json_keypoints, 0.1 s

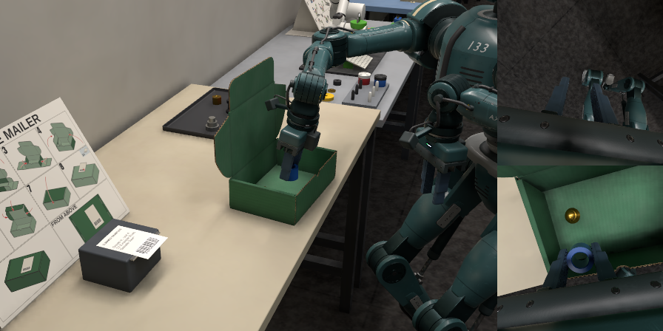R 543 29 99, 15 -13 -98, -69 -72 -1, 35. L 332 276 142, 1 1 -100, -1 -100 -1, 34. Base. Camera 973 1184 752, -25 -85 -46, -96 28 -1
{"right": {"points": [525.4, 44.4, 216.5, 562.3, 48.7, 99.1, 524.3, 9.0, 98.6]}, "left": {"points": [330.8, 275.4, 262.5, 332.2, 249.0, 142.3, 332.7, 303.1, 142.6]}, "base": [0.0, 0.0, 0.000]}

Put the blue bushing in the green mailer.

{"right": {"points": [530.2, 48.7, 159.4, 562.5, 47.7, 42.2, 535.9, 19.8, 41.5]}, "left": {"points": [331.0, 275.0, 262.8, 332.5, 248.5, 142.7, 332.9, 302.6, 143.0]}, "base": [0.0, -0.1, 0.000]}
